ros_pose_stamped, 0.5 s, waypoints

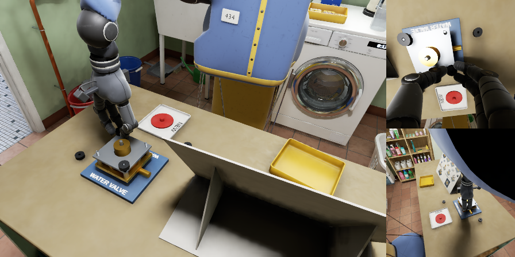R 678 -192 96, -1 0 -100, -35 -94 0, 14, tips 0 -19 177, 15 16 177, -15 18 178. Camera 1090 160 552, -71 -25 -66, -36 93 3
pose: {position: {x: 0.6775, y: -0.1922, z: 0.0956}, orientation: {x: 0.984, y: -0.180, z: -0.003, w: 0.001}}
gripper: {position: 0.0136}
thumb: {thumb_x: 0.0000, thumb_y: -0.0190, thumb_z: 0.1766}
index: {index_x: 0.0152, index_y: 0.0160, index_z: 0.1770}
middle: {middle_x: -0.0152, middle_y: 0.0181, middle_z: 0.1781}

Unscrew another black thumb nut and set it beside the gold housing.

pose: {position: {x: 0.6740, y: -0.1930, z: 0.0959}, orientation: {x: 0.953, y: 0.303, z: -0.005, w: -0.001}}
gripper: {position: 0.0000}
thumb: {thumb_x: 0.0000, thumb_y: -0.0060, thumb_z: 0.1716}
index: {index_x: 0.0152, index_y: 0.0120, index_z: 0.1760}
middle: {middle_x: -0.0152, middle_y: 0.0096, middle_z: 0.1750}
